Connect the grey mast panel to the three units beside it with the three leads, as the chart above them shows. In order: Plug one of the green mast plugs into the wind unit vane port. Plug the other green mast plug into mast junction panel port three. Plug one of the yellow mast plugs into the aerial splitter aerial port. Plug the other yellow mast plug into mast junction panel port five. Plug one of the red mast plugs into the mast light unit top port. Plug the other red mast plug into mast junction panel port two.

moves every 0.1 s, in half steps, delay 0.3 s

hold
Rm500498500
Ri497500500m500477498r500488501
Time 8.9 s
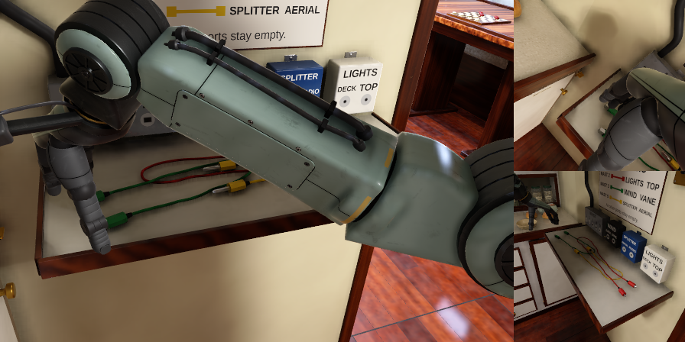C532 R453587361500600500439500579115t519487648i527625649m505626650r484626645e556552319

Ri495500500m501448482r500451492
Ri493500499m502435455r502430465
Rm502453450r503440438
Rm502480464r504472444
hold
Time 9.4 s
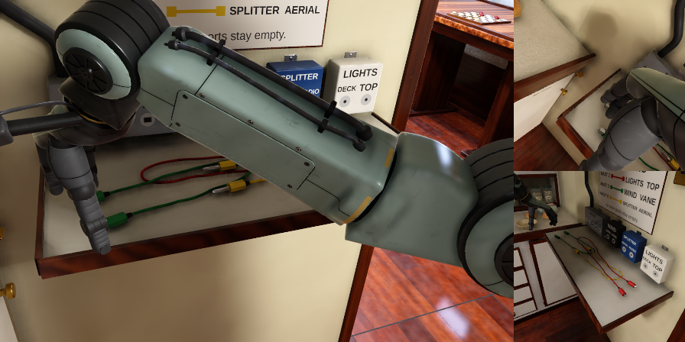C532 R453587361500600500439500579092t519487648i522623649m506573631r483577636e556552319

Rm500498492r500500491
Ri500501500m500499494
R506498504501500502500t500503501i500497500
R513494513503502503500t500507501i500494500
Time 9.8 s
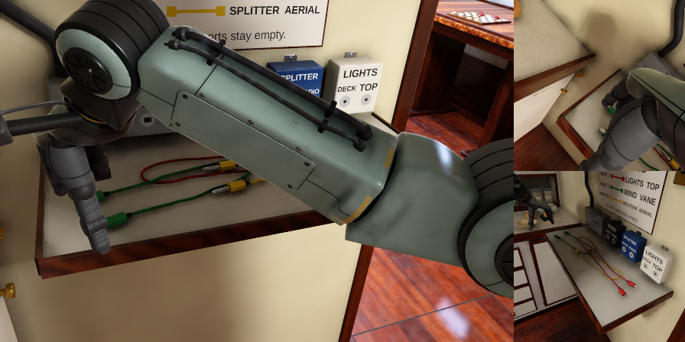C532 R453587361500600500439500579081t520487647i520621650m508553594r487549580e556552319

R526490527509504508500t500510501i500491500
R543484545513506513500t500511500i500490500
R560482558515506514500t500510500i500490500
R569478567520508516500t500510500i500489498
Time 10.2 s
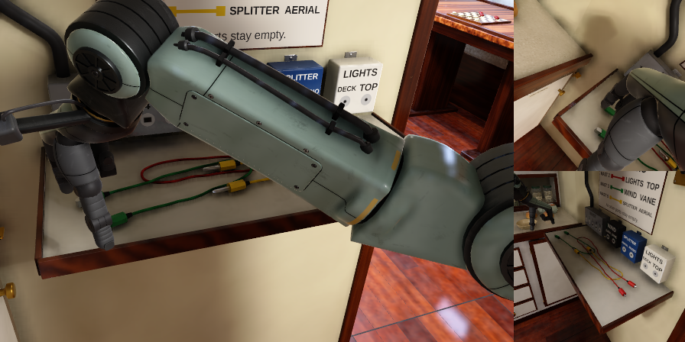C532 R457585366496600505441494580068t520496649i520613650m508552590r487549580e559554319

R573476572521510518500t500510500i500489492
R571476573522510520500t500510495i501490486
R565478569521508518500t500511488i501491483
R558482560520508514500t501510484i502491488
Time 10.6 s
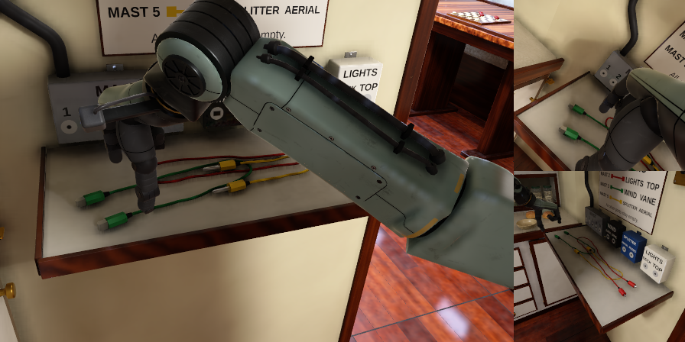C532 R472580381483597519448475582047t520508649i520597645m508552590r487549580e574560318

R545486546515506512500t501507487i501491495
R529492528509504508500t502507491i502490499
R516496516506502504500t501508495i500495500
Rt501510498i501495500
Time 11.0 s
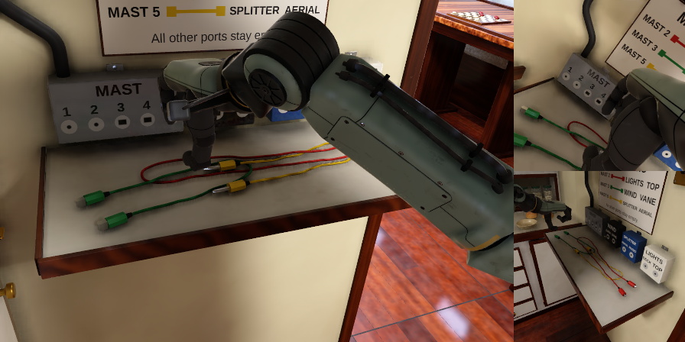C532 R483576394474591531455460580029t521521632i522585631m508552590r487549580e586563316

R500500500502502499500t500508499i500497500
Rt500506500
R500500500t500501500
Rt500501500i500499500
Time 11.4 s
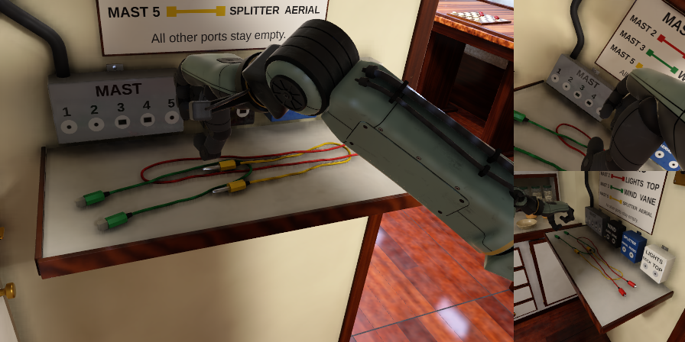C532 R484575395473590534456458579016t522530629i523579631m508552590r487549580e588564315

Rt500502500
R497504499498498501500t501502499i501496499m500500499r500500499
R494508496494498500500t500501500i500499500m500501500
R489514493489496499500t500501500
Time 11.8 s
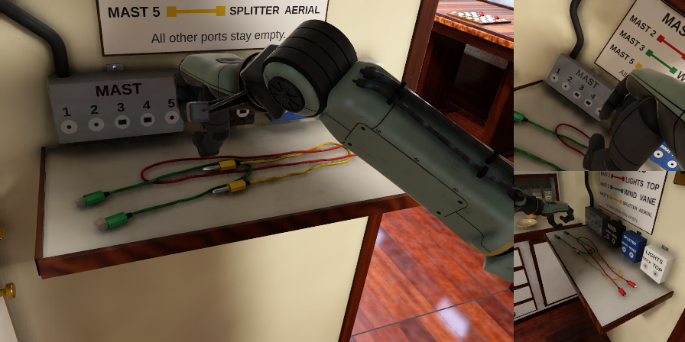C532 R484576395474590534456458579012t522534629i523578631m508552590r487549580e588564315

R482524489484492501500m500500501
R474532486477488501500i500501500
R468536481473488503500
R468540479472488503500
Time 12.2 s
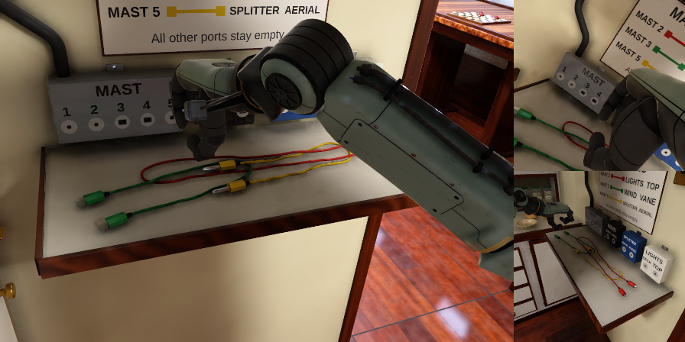C532 R481579393472593525454464581011t522535629i523577631m508553589r487549579e587563316

R468542479472486503500
R466540480472486503500
R466540480471486501500
R471538482473488503500
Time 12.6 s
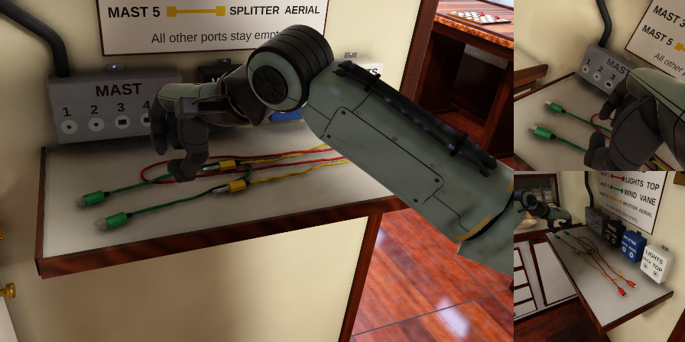C532 R474588387469595503446480582011t522535629i523578631m508552590r487549579e582562320

R473534484475490502500
R478526486480492503500
R487516492488494502500
R494510496
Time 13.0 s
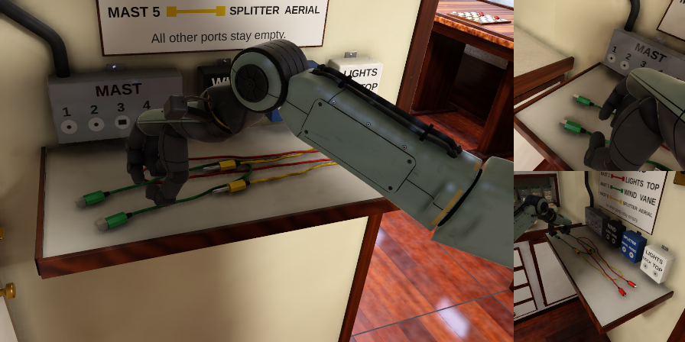C532 R466597382469592478438498579011t522535629i523578631m508552590r487549579e577560325

R497502499498500501500
hold
hold
R500500500
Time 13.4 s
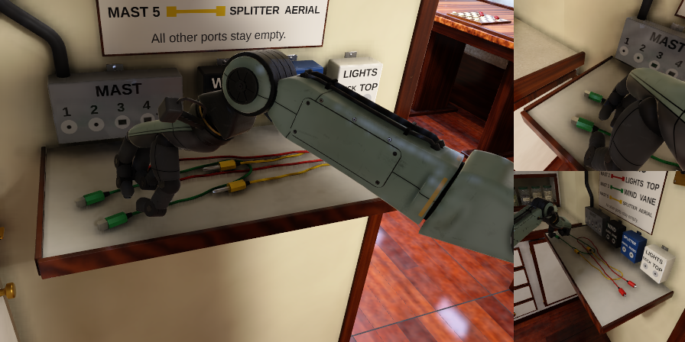C532 R465599381469591474437500578011t522535629i523578631m508552590r487549579e576559327

R494506500
R485512499
R477520499
R474530498
R481534500
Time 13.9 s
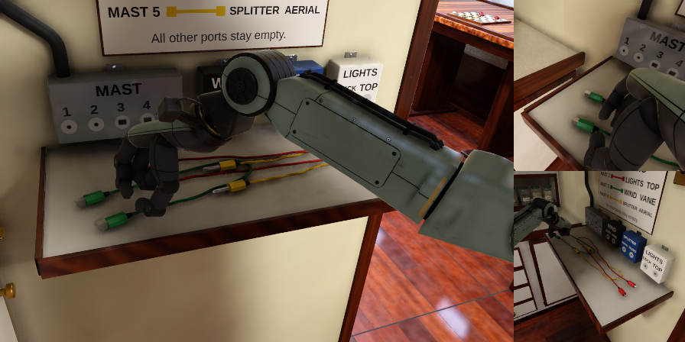C532 R463600381468591474437500578011t522535629i523578631m508552590r487549579e574559327

R492528501
R500518500
R502512499
hold
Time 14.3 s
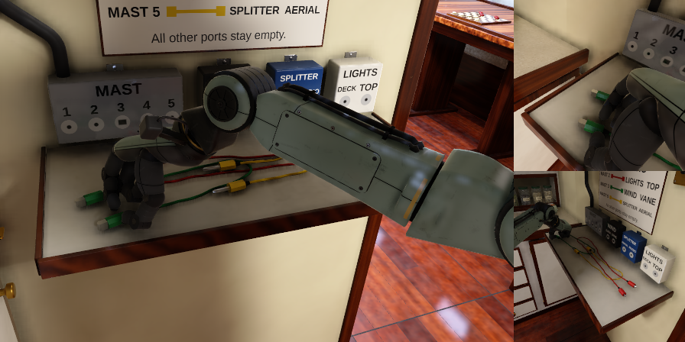C532 R459606381469591474437501578011t522535629i523578631m508552590r487549579e572557328

hold
hold
Rt499499500
Rt499503500i500497500
